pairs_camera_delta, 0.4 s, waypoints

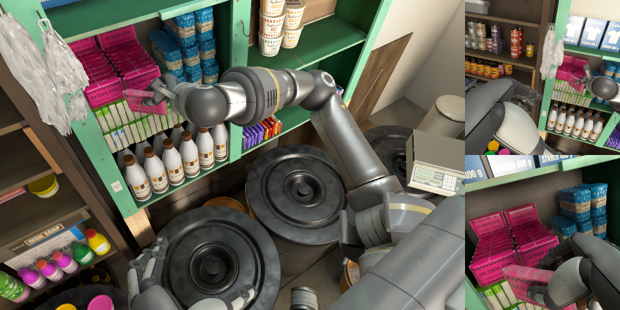R -187 -127 680, -81 25 53, 10 -82 56, 13, tips 12 25 104, 17 51 105, 4 51 105, -10 50 102, -23 48 92. L -30 113 303, 27 -14 95, 91 37 -21, 81, tips 13 10 103, 18 -89 104, 3 -89 105, -11 -90 102, -24 -88 86. Camera 1772, 2 -61 -79

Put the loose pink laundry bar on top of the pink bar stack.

R: position x=-7 y=-38 z=-24 rotation rx=+0.8 ry=+1.9 rz=+3.4 grip=-12 thumb thumb_x=+1 thumb_y=+27 thumb_z=-11 index index_x=+0 index_y=-14 index_z=-5 middle middle_x=+0 middle_y=-6 middle_z=-2 ring ring_x=+0 ring_y=-1 ring_z=+0 little little_x=+0 little_y=-1 little_z=+0 | L: position x=+0 y=+0 z=+0
